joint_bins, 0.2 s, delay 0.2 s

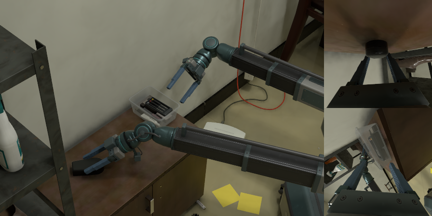R joints 37 96 138 69 -87 -145, 701 -378 461, 59 72 -37, -62 12 -77, 70. L joints -19 199 211 -37 -41 45, 1015 -66 422, 84 13 -53, -15 99 1, 51. Torso joints 60. Camera 794 1109 1817, -2 -72 -69, -100 2 1

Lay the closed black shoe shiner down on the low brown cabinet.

128 128 128 128 128 128 224 128 128 128 128 128 128 222 128
